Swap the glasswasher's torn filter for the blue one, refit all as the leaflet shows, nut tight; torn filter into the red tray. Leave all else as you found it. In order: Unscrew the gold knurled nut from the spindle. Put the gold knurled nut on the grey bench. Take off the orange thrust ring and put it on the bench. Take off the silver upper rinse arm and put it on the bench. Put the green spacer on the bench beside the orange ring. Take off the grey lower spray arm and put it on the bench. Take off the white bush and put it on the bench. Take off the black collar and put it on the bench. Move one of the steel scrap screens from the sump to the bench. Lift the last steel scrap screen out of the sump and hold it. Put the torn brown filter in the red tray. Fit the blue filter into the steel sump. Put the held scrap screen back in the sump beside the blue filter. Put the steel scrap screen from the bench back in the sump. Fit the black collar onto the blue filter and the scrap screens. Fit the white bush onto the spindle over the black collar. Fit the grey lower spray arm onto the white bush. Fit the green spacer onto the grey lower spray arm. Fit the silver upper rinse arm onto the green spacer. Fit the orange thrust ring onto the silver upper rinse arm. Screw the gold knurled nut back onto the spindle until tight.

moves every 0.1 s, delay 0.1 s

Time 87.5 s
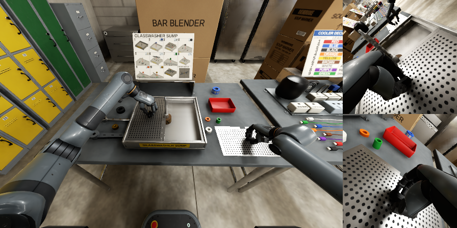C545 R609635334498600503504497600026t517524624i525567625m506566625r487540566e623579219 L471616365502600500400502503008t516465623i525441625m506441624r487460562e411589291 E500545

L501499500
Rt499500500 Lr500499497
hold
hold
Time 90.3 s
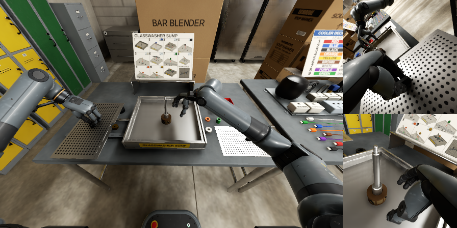C545 R510611367462591483462502592068t517505624i527589625m506588625r487540566e597589285 L407605339503600500400503503008t516465623i525441625m506441624r487458557e379576258 E500545

R489502504
hold
hold
hold
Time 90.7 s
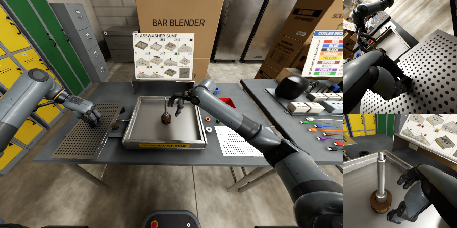C545 R506612368461590482460501592068t517505624i527589625m506588625r487540566e592589288 L407605340503600500400503503008t516465623i525441625m506441624r487458557e379576259 E500545

R500500500
hold
R496504498
R487511494
R481517491
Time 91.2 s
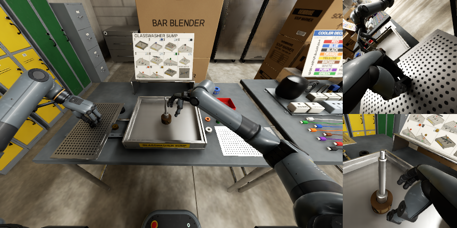C545 R504613368461590482460501592068t517505624i527589625m506588625r487540566e592590288 L407605340503600500400503503008t516465623i525441625m506441624r487458557e379576259 E500545

R480519490
R483519492
R490518495
R495513497
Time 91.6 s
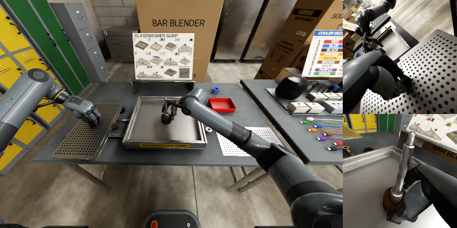C545 R496622364461590482460501592068t517505624i527589625m506588625r487540566e588594288 L407605340503600500400503503008t516465623i525441625m506441624r487458557e379577259 E500545

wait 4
R501500500
hold
R501500500
hold
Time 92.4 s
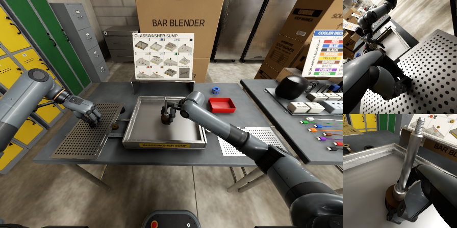C545 R496624364461590482460501592068t517505624i527589625m506588625r487540566e587596287 L407605340503600500400503503008t516465623i525441625m506441624r487458557e379577259 E500545

hold
Rt500501500i500497500m500497500
Rt500503500i500495500m500495500 Lt506469487i499517493r500499499
R501500499
Rt500503500i500495500m500495500
R500500500t500503500i500495500m500495500
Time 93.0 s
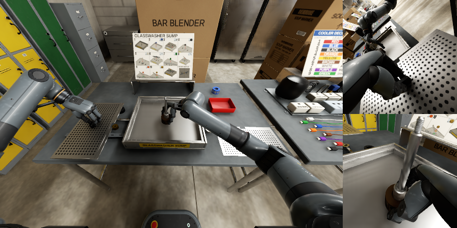C545 R496624364461590482460501592061t517507624i527584625m506584625r487540566e587596287 L407605340503600500400503503008t517465624i525441625m506441624r486457556e379577259 E500545

R500500500t500503500i500495500m500494500
Rt500503500i500495500m500494500
Rt500503500i500501500m500499500
Rt500499500i500499500m500499500
Rt500508499i500496499m500495498r500500499
Rt500517498i499490499m500490497r500500497
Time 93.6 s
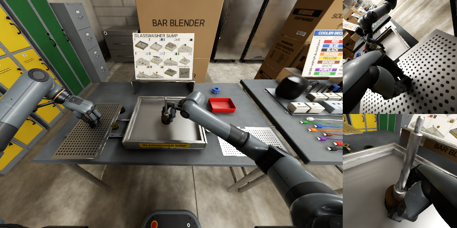C545 R496625364461590482460501592052t517511624i527580624m506579625r487540566e587596287 L407605339503600500400503503008t517465624i525441625m506441624r486457556e379576259 E500545

Rt501524496i499487498m500487496
Rt501522497r500500497
Rt502524496i499487498m500486497r500500497
hold
Rr500500497
Rr500500497
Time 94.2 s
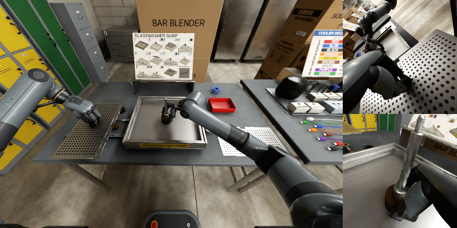C545 R496625364461590482460501592050t517512623i526579624m506578624r487541561e587596287 L407605339503600500400503503008t517465624i525441625m506441624r486457556e379576258 E500545

hold
Rr500501498
hold
hold
R501489499r500501499
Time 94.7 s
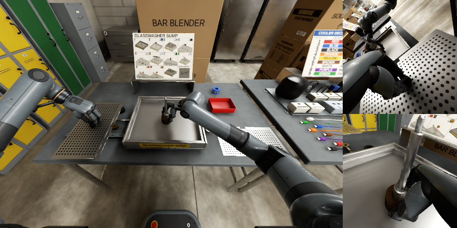C545 R496625364461590482460501592050t517512623i526579624m506578625r487541558e587596287 L407605339503600500400503503008t517465624i525441625m506441624r486457556e379576258 E500545

R501478499
R501466499
R501457499
R501452499
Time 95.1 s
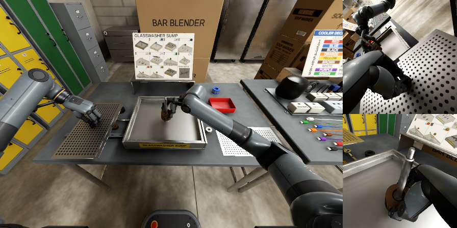C545 R496614364461590482461501592050t517512623i526578624m506578625r487542557e587593288 L407605339503600500400503503008t517465624i525441625m506441624r486457556e379576258 E500545

R500451499
R500450499
R501450499
R501451499
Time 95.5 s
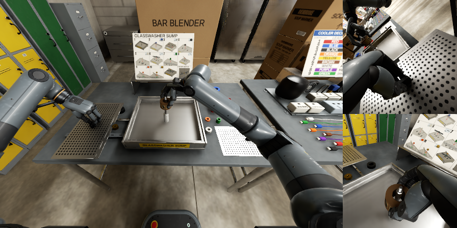C545 R496592364461590482461501592050t517512623i526578624m506578625r487542557e587585294 L407605340503600500400503503008t517465624i525441625m506441624r486457556e379577259 E500545

R503453499e499476512
R516464498500498501500
R532478497500496501500
R544494496500494500500
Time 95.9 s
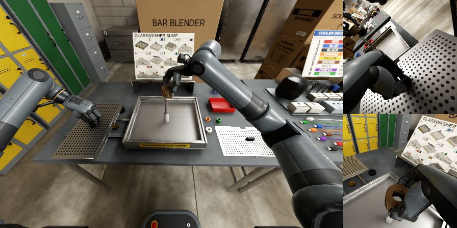C545 R501575363460590482459500591050t517512623i526578624m506578625r487542557e588576298 L408605340503600500400503503008t517465624i525441625m506441624r486457556e380576259 E500545

R550507496500493500500
R550517496499493500500
R549521496499493500500
R547524496500493500500
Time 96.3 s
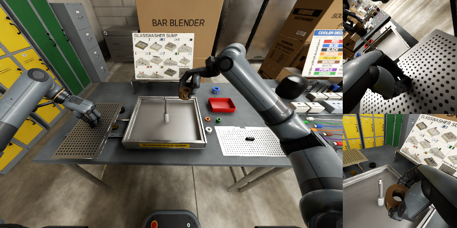C545 R521579361462590478450500586050t517512623i526578624m506578625r487542557e599578290 L407605340503600500400503503008t517465624i525441625m506441624r486457556e379576259 E500545

R546525496500493500500
R546526496499493499500
R546526496500493499500 Lt504470486
R546526496500493500500
